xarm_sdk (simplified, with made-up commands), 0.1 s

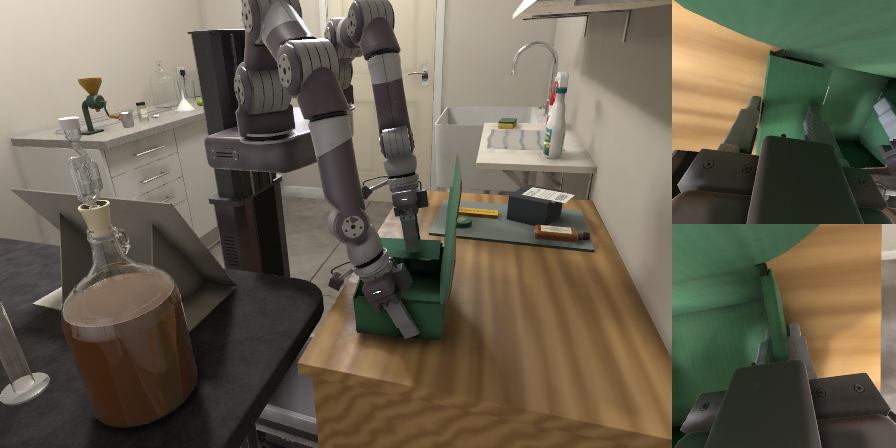R 429 -381 24, 48 4 -88, 16 -99 4, 14. L 384 -163 85, 21 -15 -97, 17 -97 18, 55. Base. Camera 578 -1034 519, -37 84 -40, 92 38 -5
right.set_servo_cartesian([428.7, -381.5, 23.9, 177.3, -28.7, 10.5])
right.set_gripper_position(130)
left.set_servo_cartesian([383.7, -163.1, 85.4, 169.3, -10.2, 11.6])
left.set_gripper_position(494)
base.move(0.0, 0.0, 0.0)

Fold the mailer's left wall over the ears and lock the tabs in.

right.set_servo_cartesian([430.3, -381.2, 16.1, 176.2, -30.4, 11.0])
right.set_gripper_position(88)
left.set_servo_cartesian([387.2, -164.7, 72.1, 174.5, -15.7, 11.3])
base.move(0.0, 0.1, 0.0)
